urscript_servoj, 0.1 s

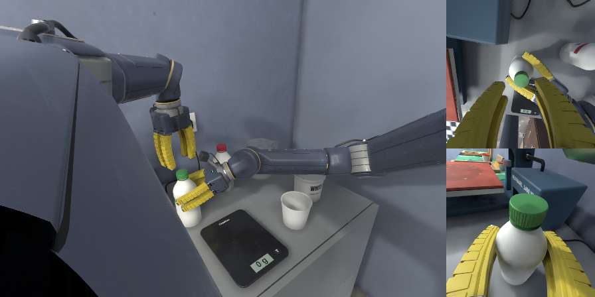R joints 31 44 -44 99 -117 32 151, 670 -177 105, 63 68 -38, 73 -68 0, 72. L joints 95 -15 -103 45 -108 101 -153, 660 -186 233, 0 0 -100, -3 -100 0, 52. Camera 198 149 532, 59 -68 -44, -78 -62 -7
servoj([0.5377, 0.7598, -0.7661, 1.7348, -2.0462, 0.5621, 2.6320]) # right
rq_move(89) # right
servoj([1.6550, -0.2638, -1.7906, 0.7934, -1.8842, 1.7548, -2.6773]) # left
rq_move(134) # left

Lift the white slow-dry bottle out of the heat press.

servoj([0.5387, 0.7604, -0.7660, 1.7367, -2.0484, 0.5647, 2.6346]) # right
rq_move(112) # right
servoj([1.6416, -0.2646, -1.7941, 0.7918, -1.8877, 1.7428, -2.6719]) # left
rq_move(135) # left
